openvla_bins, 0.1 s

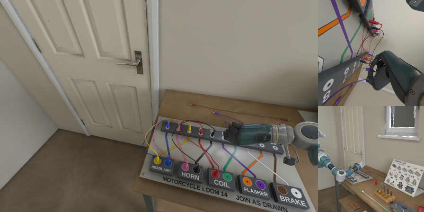R 273 93 552, -39 -22 90, -90 31 -31, 0, tips 18 35 106, 19 54 108, 6 45 63, -10 43 56, -22 42 51. Base. Camera 1391, 0 -72 -69

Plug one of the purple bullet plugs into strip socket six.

128 128 128 128 128 128 1 128 128 128 128 128 128 128 128 128 128 128 128 128 128 128 128 128 128
